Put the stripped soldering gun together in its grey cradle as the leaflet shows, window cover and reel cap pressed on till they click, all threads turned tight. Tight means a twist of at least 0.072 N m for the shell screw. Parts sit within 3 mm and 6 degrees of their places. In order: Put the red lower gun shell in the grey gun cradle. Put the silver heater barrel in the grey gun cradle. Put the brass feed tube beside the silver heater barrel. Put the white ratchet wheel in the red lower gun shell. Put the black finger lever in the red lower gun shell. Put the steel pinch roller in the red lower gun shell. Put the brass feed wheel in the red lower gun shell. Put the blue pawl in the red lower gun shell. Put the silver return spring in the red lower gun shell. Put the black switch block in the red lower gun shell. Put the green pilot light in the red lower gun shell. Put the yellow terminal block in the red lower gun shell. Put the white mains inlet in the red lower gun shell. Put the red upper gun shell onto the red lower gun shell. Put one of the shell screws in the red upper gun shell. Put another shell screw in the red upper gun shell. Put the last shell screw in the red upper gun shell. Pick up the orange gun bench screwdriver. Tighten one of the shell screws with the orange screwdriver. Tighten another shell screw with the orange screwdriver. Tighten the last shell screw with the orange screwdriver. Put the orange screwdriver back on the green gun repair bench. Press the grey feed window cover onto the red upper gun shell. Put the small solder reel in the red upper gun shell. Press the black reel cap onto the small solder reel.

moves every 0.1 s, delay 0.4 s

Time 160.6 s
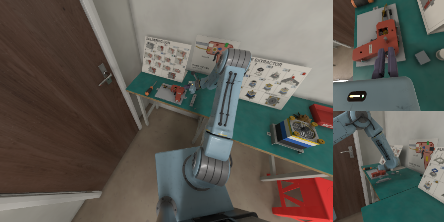C555 R535653419415539536539500592008e571568353 E491555

R499505500
hold
hold
hold
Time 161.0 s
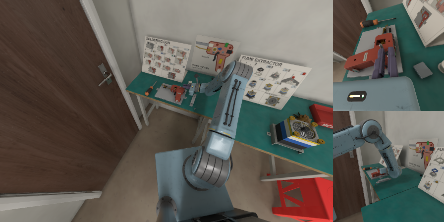C555 R534655422409516538539500592008e579581356 E491555

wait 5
R500501499
R501502499
R501503500
R500503500
R500503500
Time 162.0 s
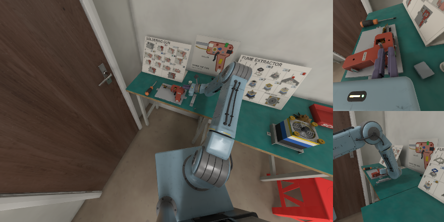C555 R534656422409516538539500592008e579582356 E491555

R500503500
R500504500
R500504500
hold
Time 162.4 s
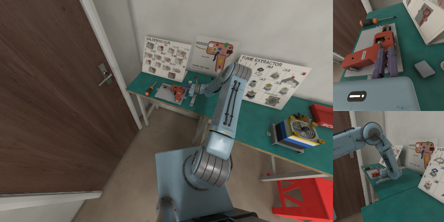C555 R534657422409516538539500592008e580583356 E491555

R500502500
hold
hold
R500500500
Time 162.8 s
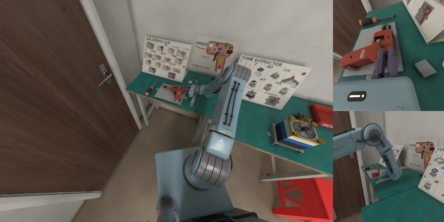C555 R534658422409516538539500592008e580584356 E491555

hold
hold
hold
R500500500500500500510
R500500500500500500505
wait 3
R501499501
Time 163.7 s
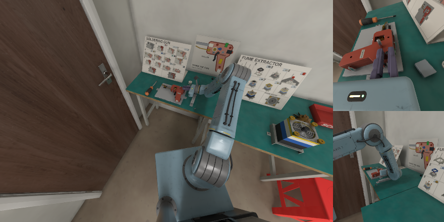C555 R534658422409516538539500592017e580584356 E491555

R501496501
R501491501
R504488502499501499500
R513489507497503496500
R524494515495506493500
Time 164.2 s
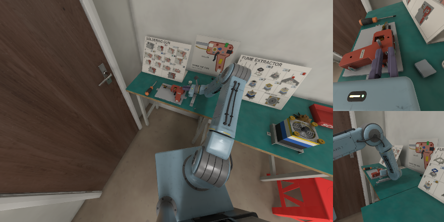C555 R534658422409516538539500592013e580583356 E491555

R537503523493509489500
R548510529492512486504
R551512530492513486500
R550512529493513487500
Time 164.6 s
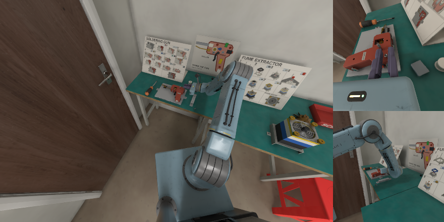C555 R538654424411521541542501591013e578578355 E491555

R544512526494513488500
R534512520495511490500
R518512510
R505509503
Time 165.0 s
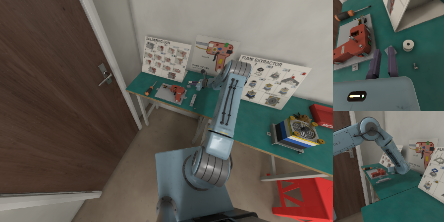C555 R559657436425542551557502582017e576580356 E491555

R500505500
hold
R500501500
R500501500
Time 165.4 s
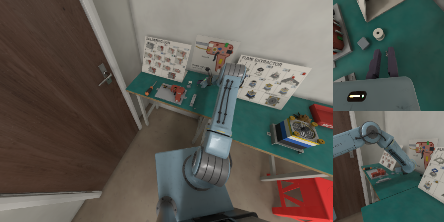C555 R570662443436553557566499575017e576584358 E491555

hold
hold
hold
hold
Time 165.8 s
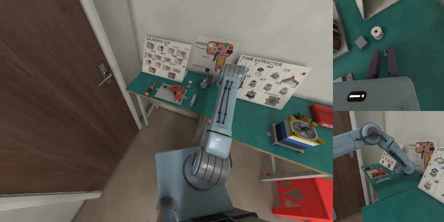C555 R570663443437553557566499575017e576584358 E491555

hold
hold
hold
R499500499
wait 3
R498503500500493500500
R496507499500487500500
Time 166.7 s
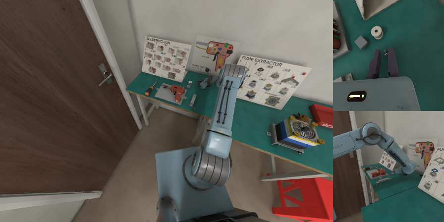C555 R570663443437553557566499575017e576584358 E491555

R497511498500489500500
R498511498500493500500
R499509498
R499507498
R499503499
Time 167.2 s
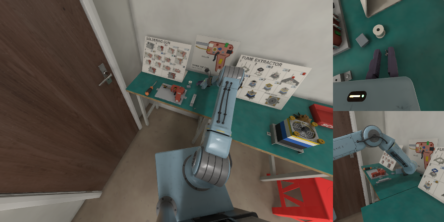C555 R569665442431553549557499582017e577590359 E491555

hold
hold
R500500499500500500494
hold
